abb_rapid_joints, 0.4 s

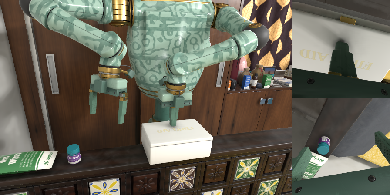R joints 99 64 -124 126 -137 83 -91, 353 -315 158, 13 -12 -98, 71 70 0, 110. L joints 77 -3 -108 88 -129 86 -109, 330 -76 94, 1 0 -100, -1 100 0, 0. Torso joints 557. Camera 913 -318 427, -91 21 -36, 22 97 2
T_ROB_R: MoveAbsJ [99.3,64.0,-124.0,125.9,-137.2,82.9,-91.3], vmax, fine, tool0;
T_ROB_R: g_MoveTo 110.0;
T_ROB_L: MoveAbsJ [77.4,-2.9,-108.2,88.1,-128.9,86.2,-109.0], vmax, fine, tool0;
T_ROB_L: g_MoveTo 0.0;
Set_torso [556.5];

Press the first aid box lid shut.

T_ROB_R: MoveAbsJ [99.3,64.0,-124.0,125.9,-137.1,82.9,-91.3], vmax, fine, tool0;
T_ROB_L: MoveAbsJ [77.2,-2.9,-108.4,87.8,-129.0,85.8,-109.0], vmax, fine, tool0;
